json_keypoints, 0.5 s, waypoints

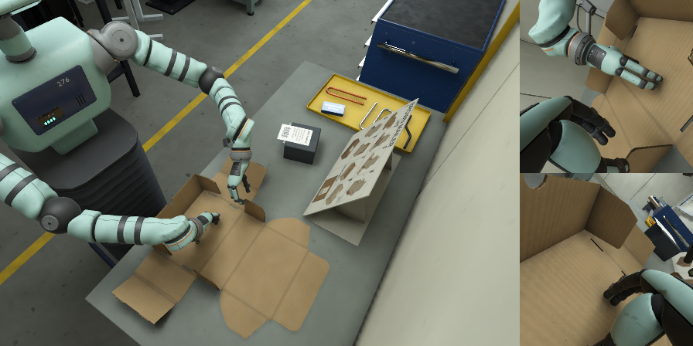R 516 69 834, -1 1 -100, -11 99 1, 69, tips 13 -2 105, 18 80 105, 4 80 104. L 562 203 926, 40 7 -92, -24 97 -3, 28, tips 12 -19 104, 17 -59 105, 3 -59 105. Base. Camera 926 -173 1773, -36 45 -81, 77 64 1
{"right": {"points": [516.9, 68.0, 954.0, 520.9, 24.2, 833.8, 510.9, 113.1, 834.3], "thumb": [12.8, -2.0, 104.8], "index": [17.7, 80.2, 105.0], "middle": [3.6, 79.8, 104.4]}, "left": {"points": [514.4, 195.0, 1036.2, 556.2, 226.3, 925.6, 567.7, 180.2, 927.1], "thumb": [12.4, -19.3, 104.4], "index": [17.3, -59.3, 105.3], "middle": [3.2, -59.5, 105.3]}, "base": [0.0, 0.0, 0.000]}

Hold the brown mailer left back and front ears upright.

{"right": {"points": [515.5, 67.8, 944.2, 520.2, 22.5, 824.3, 510.2, 112.4, 824.1], "thumb": [12.8, -0.9, 104.7], "index": [17.7, 80.8, 105.9], "middle": [3.5, 81.5, 105.6]}, "left": {"points": [538.5, 199.6, 1007.8, 586.8, 231.8, 900.2, 593.8, 184.7, 899.7], "thumb": [12.5, -19.2, 104.7], "index": [17.3, -59.4, 105.3], "middle": [3.3, -59.5, 105.2]}}
